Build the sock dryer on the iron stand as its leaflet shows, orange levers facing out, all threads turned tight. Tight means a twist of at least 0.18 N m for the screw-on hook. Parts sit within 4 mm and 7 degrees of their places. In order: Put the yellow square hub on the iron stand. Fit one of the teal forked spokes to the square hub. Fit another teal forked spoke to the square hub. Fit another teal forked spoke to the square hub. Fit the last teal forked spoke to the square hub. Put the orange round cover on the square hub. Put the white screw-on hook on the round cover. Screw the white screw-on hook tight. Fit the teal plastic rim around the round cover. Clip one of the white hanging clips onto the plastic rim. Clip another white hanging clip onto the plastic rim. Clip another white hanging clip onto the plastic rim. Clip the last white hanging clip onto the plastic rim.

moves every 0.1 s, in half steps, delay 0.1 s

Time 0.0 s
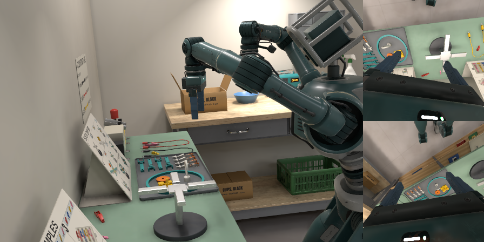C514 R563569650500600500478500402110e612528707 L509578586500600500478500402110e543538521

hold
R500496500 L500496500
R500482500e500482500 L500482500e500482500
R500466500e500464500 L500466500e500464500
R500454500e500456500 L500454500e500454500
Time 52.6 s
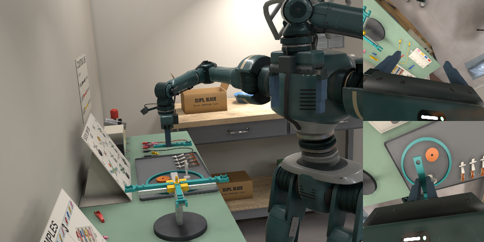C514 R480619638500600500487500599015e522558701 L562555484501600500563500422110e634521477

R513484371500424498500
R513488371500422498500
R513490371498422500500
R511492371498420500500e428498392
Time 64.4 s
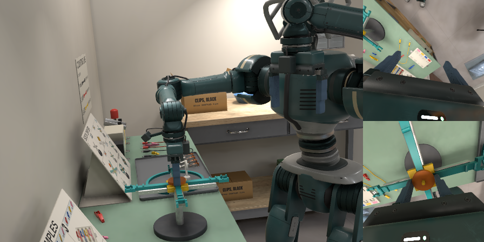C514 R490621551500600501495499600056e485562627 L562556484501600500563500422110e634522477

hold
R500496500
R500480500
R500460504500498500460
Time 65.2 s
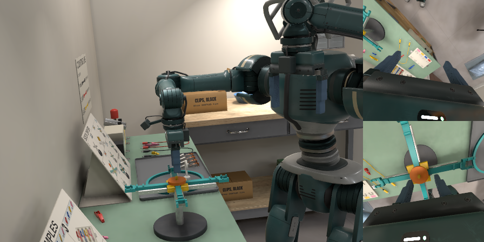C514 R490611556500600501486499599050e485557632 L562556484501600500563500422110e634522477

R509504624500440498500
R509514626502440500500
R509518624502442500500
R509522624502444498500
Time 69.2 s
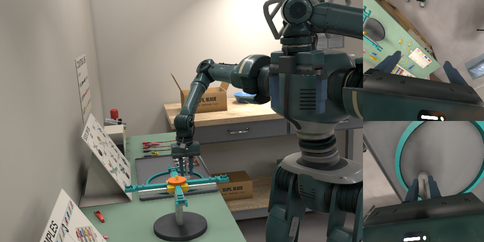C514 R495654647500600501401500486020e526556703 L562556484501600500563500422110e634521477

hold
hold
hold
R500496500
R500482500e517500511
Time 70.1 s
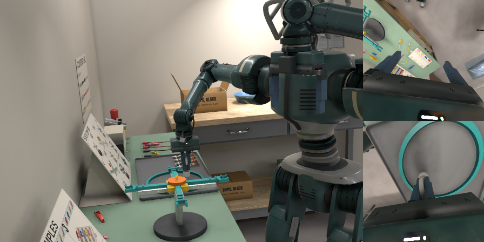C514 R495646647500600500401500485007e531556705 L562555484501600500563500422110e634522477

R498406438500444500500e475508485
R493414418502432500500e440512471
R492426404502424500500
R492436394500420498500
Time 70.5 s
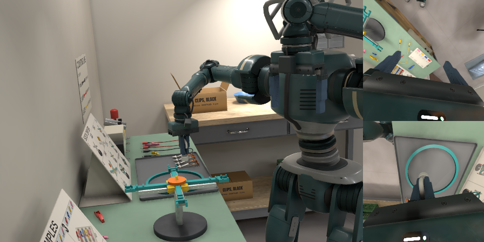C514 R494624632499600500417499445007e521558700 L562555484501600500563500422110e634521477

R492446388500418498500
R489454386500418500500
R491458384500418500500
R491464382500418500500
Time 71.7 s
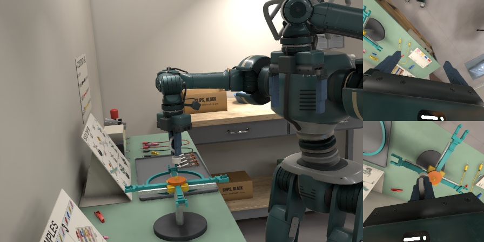C514 R490604558501600500580500440007e485555631 L562555484501600500563500422110e634522477

R496526468498472500500
R495520490500488500500
R498508498500496500500
hold
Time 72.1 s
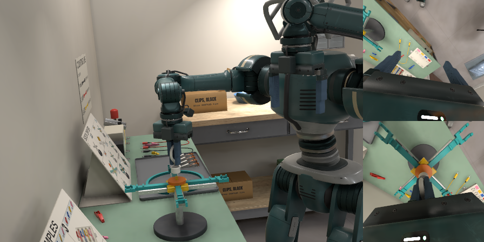C514 R489608551501600500591499458007e485557627 L562556484501600500563500422110e634522477

hold
hold
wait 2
R500508502
R500516502498500500500
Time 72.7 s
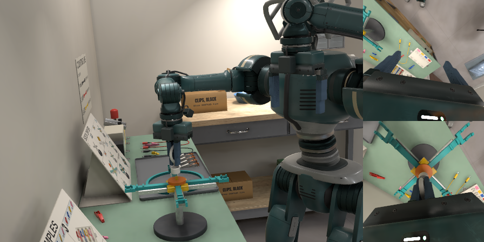C514 R489608551501600500591499458007e485557628 L562556484501600500563500422110e634522477

R500520500
R500516500
R502514500
R500512500
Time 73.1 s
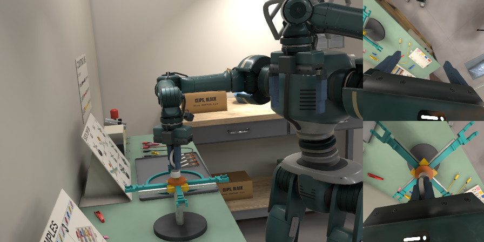C514 R489612551501600499591499458007e485559628 L562556484501600500563500422110e634522477

hold
R500502500
hold
hold
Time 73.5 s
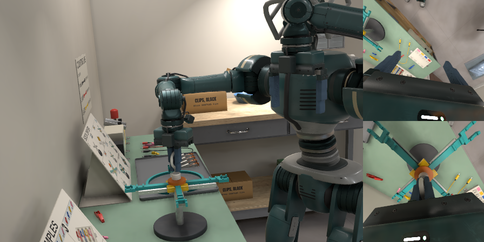C514 R490613551501600499591499458007e485559628 L562555484501600500563500422110e634522477

R500502500500508500500
R500502500500524500500
R500502500500546500500
R500502500500572498500
R498502500500588498500
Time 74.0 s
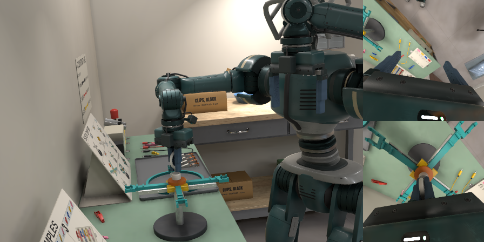C514 R490613551500600498582499442007e485560628 L562556484501600500563500422110e634522477

R498502500500594498500
R500502500500596500500
R500502500500596500500
R498504500500596498500
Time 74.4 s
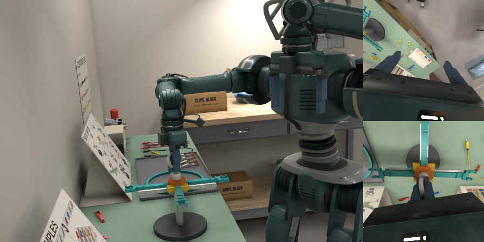C514 R490613551500600499527499404007e485560628 L562556484501600500563500422110e634522477

R498504500500596498500
R498504500500596500500
R498502502498598500500
R498502502498598500500
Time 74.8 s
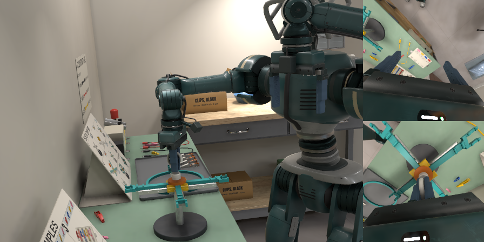C514 R490613551500600499457500410007e485561628 L562555484500600500563500422110e634522477

R498502500500596498500
R498502500500596498500
R498502500500596500500
R500502500500596500500
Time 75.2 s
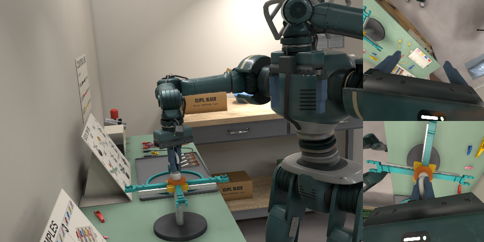C514 R489613551501600499408501461007e485562628 L562556484501600500563500422110e634522477

R498502500500596500500
R498502500498596500500
R500502500498596500500
R500502500500596500500
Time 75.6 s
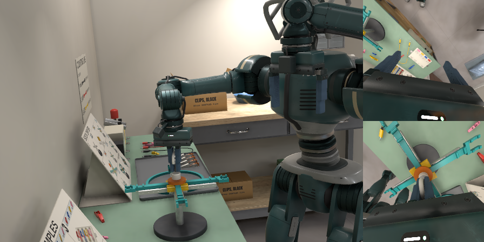C514 R489613551501600499408501539007e485563628 L562555484500600500563500422110e634522477

R500504500500596500500
R500502500500596500500
R500502500500596500500
R500502500500596500500
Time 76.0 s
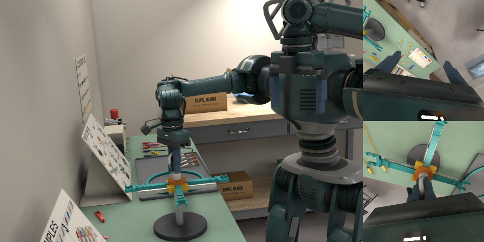C514 R489613551501600499449501586007e485563628 L562556484501600500563500422110e634522477

R500502500498596500500
R500502500498596500500
R500502500500596500500
R500502500500596500500
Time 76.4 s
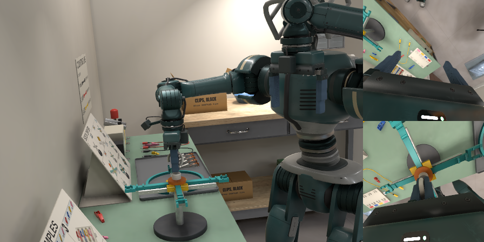C514 R489613551501600499518501598007e485564628 L562555484501600500563500422110e634522477

R500502500500596500500
R500502500500590500500
R498502500500580500500
R498502500500562500500
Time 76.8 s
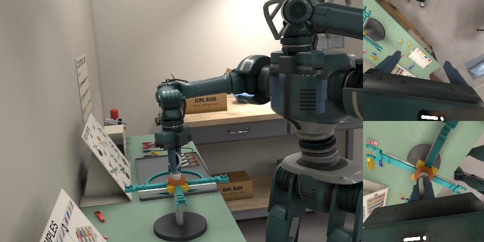C514 R490613551501600499581500558007e485565628 L562555484501600500563500422110e634522477

R500502500500542500500
hold
hold
R500502500500496502540
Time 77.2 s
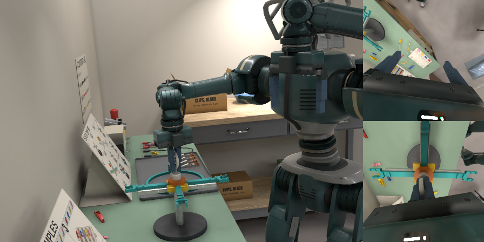C514 R490613551501600499593500536007e485566628 L562555484501600500563500422110e634522477

R500502500500490502540
R498500500500472500540
R500498498500450500540
R500498498500426502538
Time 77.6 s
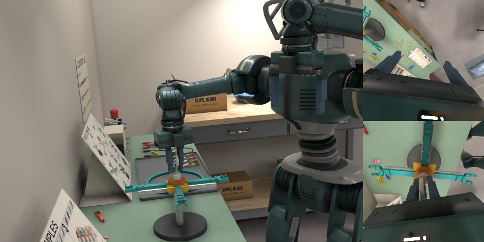C514 R489613551501600499587500549030e485566628 L562556484501600500563500422110e634522477

R500500500502406502500
R500500500502396500500
R500500500500394500500
R500500500500394500500
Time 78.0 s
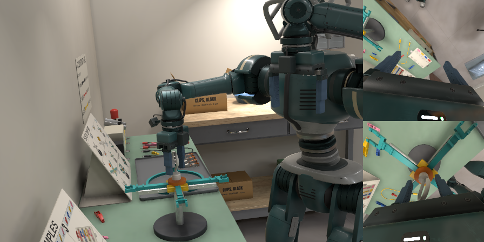C514 R489613551501600499544500590062e485565628 L562555484501600500563500422110e634522477

R500500500500392502500
R500500500500392502500
R500498500500392500500
R500498500500392500500
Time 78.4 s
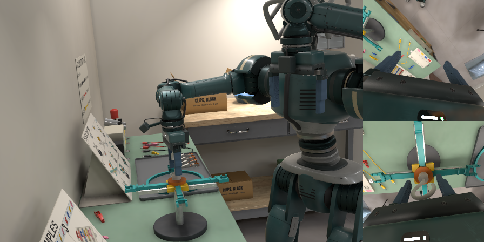C514 R489613551500600499457501590064e485565628 L562556484501600500563500422110e634522477

R500500500500392502500
R500502500500392502500
R500500500500392500500e500492498
R500500500500392500500
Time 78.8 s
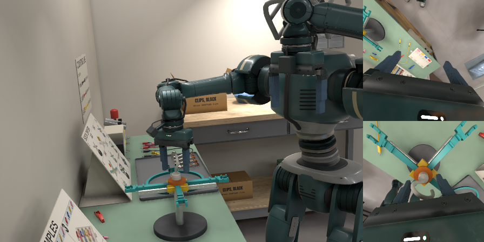C514 R490613551500600499405501531064e485564628 L562555484501600500563500422110e634521477

R500500500500392502500
R500502500500392502500
R500500500500392500500
R500500500502392500500
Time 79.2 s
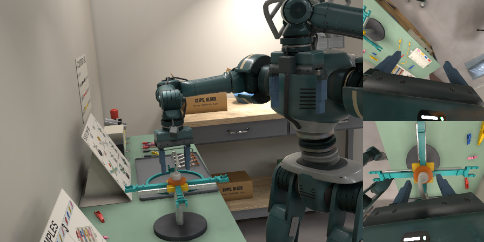C514 R489613551500600499408500462064e485563628 L562556484501600500563500422110e634521477

R500500500500392502500
R500500500500392500500
R500500500502394500500
R500500500500402502500
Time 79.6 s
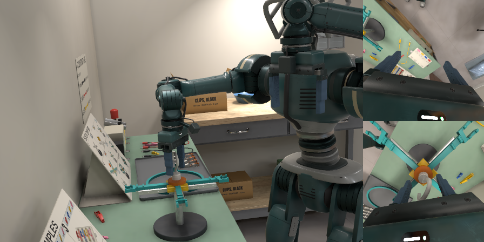C514 R489613551501600499473499404064e485563628 L562556484501600500563500422110e634521477

R500500500500414502500
R500500500500434500500
R500500500500456500500
R500500500500478500500
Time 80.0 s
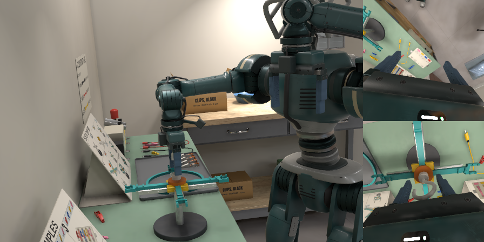C514 R489613551501600498530498404064e485563628 L562555484501600500563500422110e634521477

hold
hold
R500500500500500500460
R500500500500500500460
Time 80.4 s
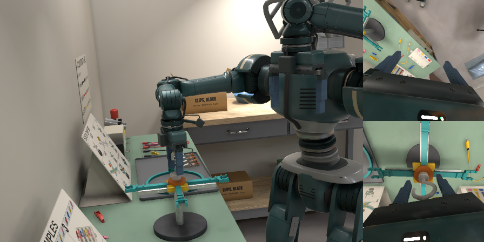C514 R489613551500600498535498406063e485563628 L562556484501600500563500422110e634521477

R500500500500500500460
R500500500500500500460
R500500500500502500490
R500500500500516500490
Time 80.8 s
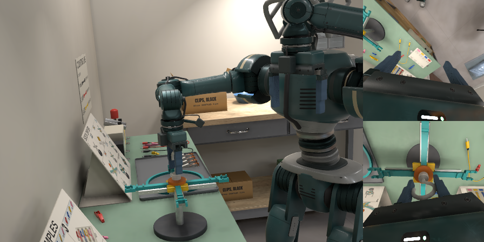C514 R489613551500600498535498407049e485563628 L562556484501600500563500422110e634521477

R500500500500534500490
R500500500500560500500
R500502500500582498500
R500502500500594498500e500498498
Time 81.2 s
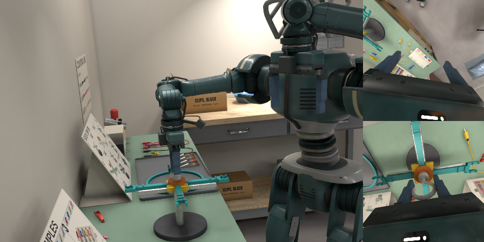C514 R490613551500600499503499400049e485563628 L562556484501600500563500422110e634521477

R500502500500598500500
R500502500500600500500
R500502500498602498500
R500502500498602498500
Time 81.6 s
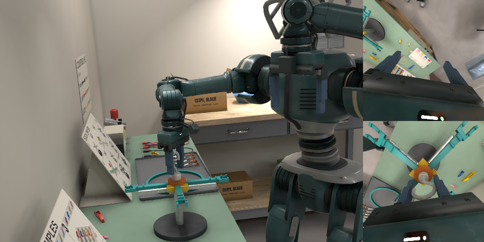C514 R490613551500600499442499418049e485563628 L562556484501600500563500422110e634521477

R500502500498602498500
R498502500500602500500
R498502500500600500500e500498498
R498502500500600500500
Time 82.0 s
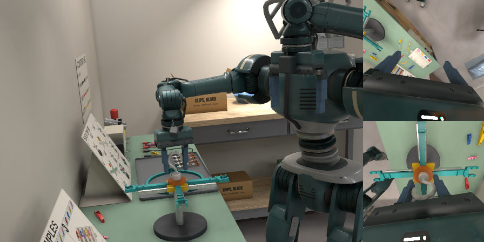C514 R490613551500600499401500490049e485564628 L562556484500600500563500422110e634521477

R498502500498602500500
R498502500498602500500
R498502500498602500500
R498502500500602500500
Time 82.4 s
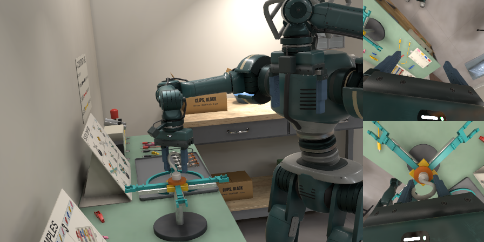C514 R490613551501600499421501561049e485564628 L562555484500600500563500422110e634521477

R498502500500600500500e500500498
R498502500500600500500
R498502500498602500500
R498502500498602500500
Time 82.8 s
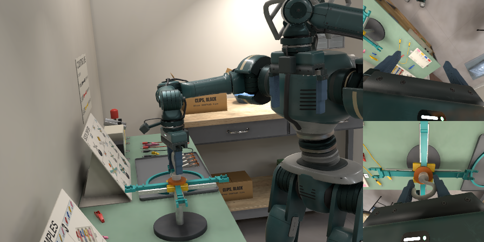C514 R490613551501600499484501599049e485565628 L562556484501600500563500422110e634522477

R498502500498602500500
R500502500500600500500
R500502500500600500500e500498500
R500502500498594500500
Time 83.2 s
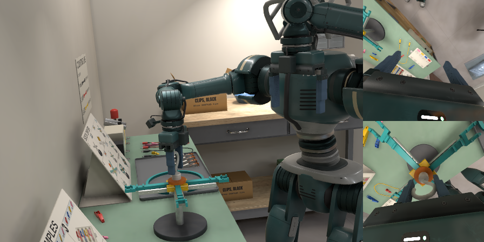C514 R490613551501600499548500588049e485566628 L562555484500600500563500422110e634522477

R498502500498584500500
R498502500500566500500
R498502500500546500500
R498502500500524500500
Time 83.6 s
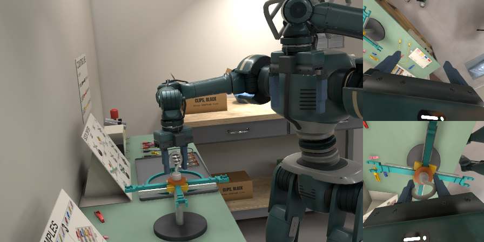C514 R490613551501600499591499541049e485566628 L562556484501600500563500422110e634521477

hold
R498502500498500502500
hold
hold
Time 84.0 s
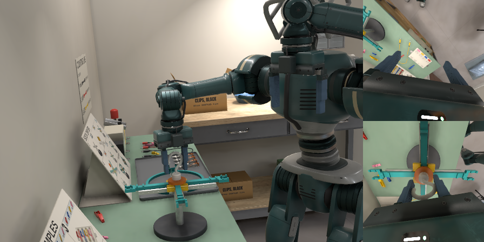C514 R490613551501600499594499534049e485566628 L562556484501600500563500422110e634521477

R498502498500490502515
R498502498500476502500
R500502500500450502500
R502500500500426500500
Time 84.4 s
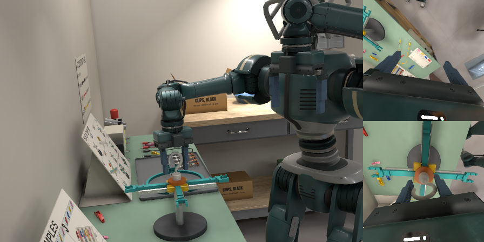C514 R489613551501600499591500542059e485566628 L562556484501600500563500422110e634521477

R500498500500410500500
R500498500500400502500
R500500500500398502500
R500500500500398500500
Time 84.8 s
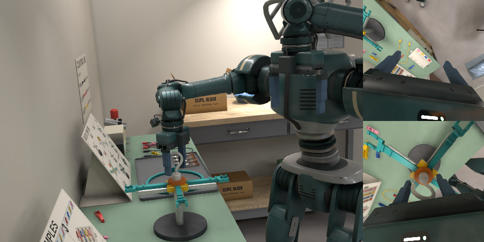C514 R490613551500600499540501592064e485565628 L562555484501600500563500422110e634521477

R500500500500396500500
R500500500500396500500
R500500500500396500500
R500500498500398502500
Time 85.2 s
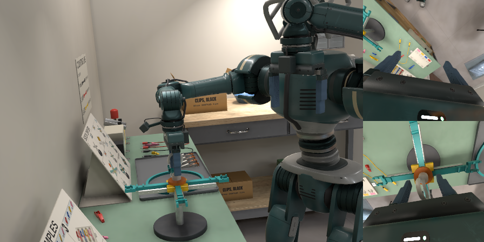C514 R490613551501600499465501593064e485565628 L562555484501600500563500422110e634521477

R500500500500398502500
R502500500500396500500e500492498
R500500500500396500500
R500500500500396502500
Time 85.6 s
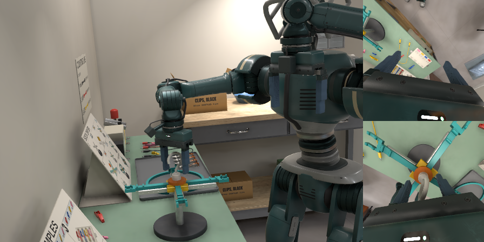C514 R490613551501600499409501542064e485564628 L562555484501600500563500422110e634521477

R500500500500398502500
R500500500500398500500
R500500500500396500500
R498500500500396502500
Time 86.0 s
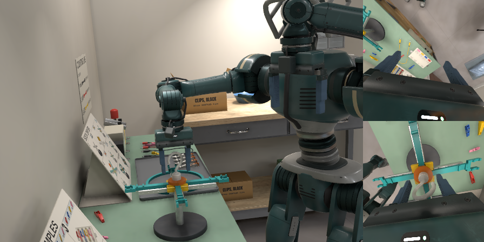C514 R490613551501600499405500467064e485563628 L562556484501600500563500422110e634521477

R500500500500398502500
R500500500502398500500
R500500500502396500500
R500500500500398500460
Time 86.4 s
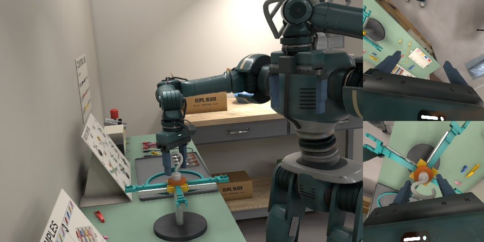C514 R489613551501600499455499411064e485563628 L562556484501600500563500422110e634521477

R500500500500404500460
R500500500500414502460
R500500500500434502460
R500500500500458500460
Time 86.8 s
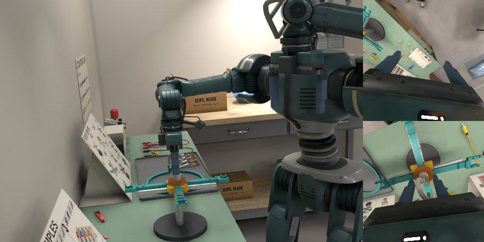C514 R490613551500600499515499401042e485563628 L562555484501600500563500422110e634521477

R500500500500494500467
R500500500500526500500
R500502500500558500500
R500502500500582498500
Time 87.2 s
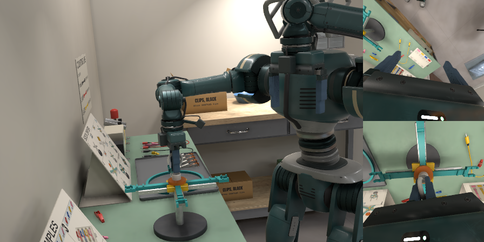C514 R490613551500600499524499403008e485563628 L562555484501600500563500422110e634521477

R500502500500596498500e500498498
R500502500500600498500
R500502500500600500500
R500502500498600500500
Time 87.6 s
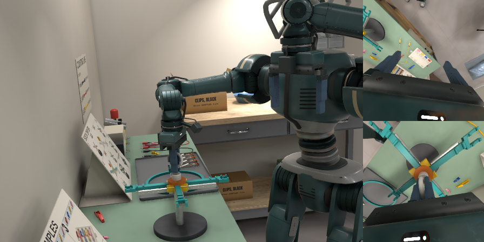C514 R489613551501600499458500409007e485563628 L562556484501600500563500422110e634521477

R500502500498602500500
R500502500498602500500
R500502498498600500500
R500502498498600500500e500500500
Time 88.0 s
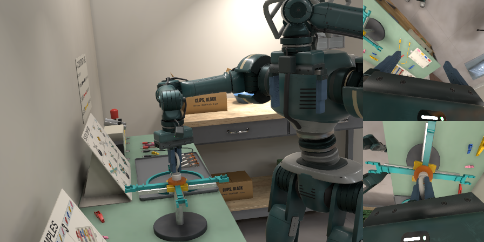C514 R490613551500600499407500463007e485564628 L562555484501600500563500422110e634521477

R498502498498602500500
R498502498498602500500
R498502498498602500500
R498502500498600500500
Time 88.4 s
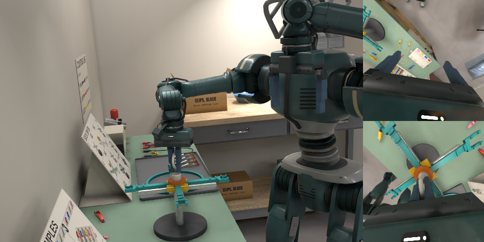C514 R490613551501600500411501545007e485564628 L562555484500600500563500422110e634521477

R498502500498600502500e498496504
R498502500498602502500
R498502500500602500500
R496502500500600500500
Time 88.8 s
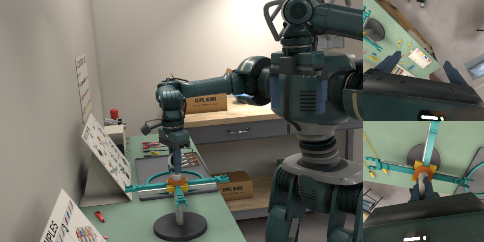C514 R490613551501600499457501590007e485564628 L562556484501600500563500422110e634523477

R496502500500600502500
R498502500500602502500
R496502500500602502500
R496502500500600502500
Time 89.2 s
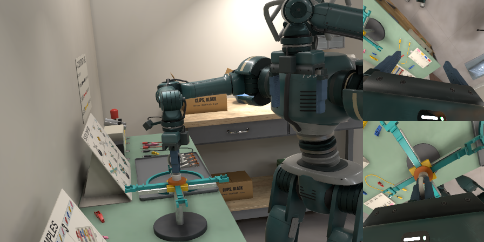C514 R490613551501600499539501592007e485565628 L562555484501600500563500422110e634522477

R496502502500594502500
R496502502500584500500
R498502502500566500500
R498502502500546502500
